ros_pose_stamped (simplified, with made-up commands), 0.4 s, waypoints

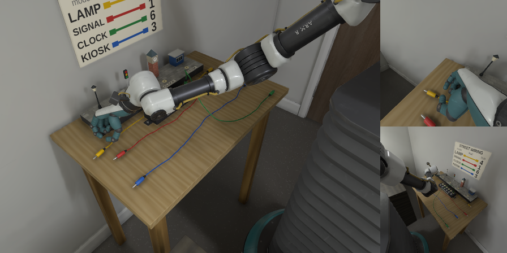R 517 -576 29, 43 20 -88, 42 -91 0, 6, tips 17 32 106, 18 62 108, 6 43 74, -10 40 66, -22 39 59. Base. Camera 657 44 633, -44 -58 -69, -79 61 -1
pose: {position: {x: 0.5171, y: -0.5765, z: 0.0286}, orientation: {x: -0.947, y: -0.210, z: -0.237, w: 0.054}}
gripper: {position: 0.0057}
thumb: {thumb_x: 0.0174, thumb_y: 0.0318, thumb_z: 0.1063}
index: {index_x: 0.0179, index_y: 0.0617, index_z: 0.1075}
middle: {middle_x: 0.0064, middle_y: 0.0432, middle_z: 0.0742}
ring: {ring_x: -0.0098, ring_y: 0.0401, ring_z: 0.0660}
little: {little_x: -0.0216, little_y: 0.0389, little_z: 0.0594}
base: {forward: 0.0000, left: 0.0000, turn_left: 0.000}

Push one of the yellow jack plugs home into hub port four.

pose: {position: {x: 0.5342, y: -0.5658, z: 0.0123}, orientation: {x: -0.953, y: -0.182, z: -0.238, w: 0.047}}
gripper: {position: 0.0059}
thumb: {thumb_x: 0.0174, thumb_y: 0.0313, thumb_z: 0.1065}
index: {index_x: 0.0174, index_y: 0.0620, index_z: 0.1076}
middle: {middle_x: 0.0061, middle_y: 0.0433, middle_z: 0.0748}
ring: {ring_x: -0.0098, ring_y: 0.0403, ring_z: 0.0668}
little: {little_x: -0.0211, little_y: 0.0387, little_z: 0.0602}
base: {forward: 0.0000, left: 0.0001, turn_left: 0.000}
